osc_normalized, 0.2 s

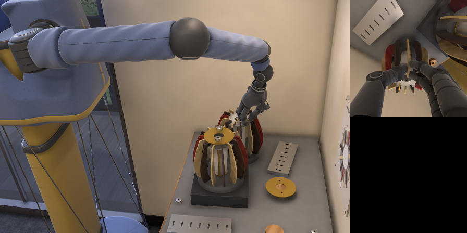R 801 65 231, -22 23 -95, -83 -55 5, 0, tips 0 -12 175, 15 9 178, -15 9 177. Base. Camera 779 -1311 1071, -19 84 -51, 98 16 -10

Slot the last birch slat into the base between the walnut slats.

[-0.009, 0.000, -0.025, 0.000, 0.000, 0.000, 1.00, 0.000, 0.000, 0.000, 0.000, 0.000, 0.000, 0.000, 0.000, 0.000, 0.000, 0.000, 0.000]
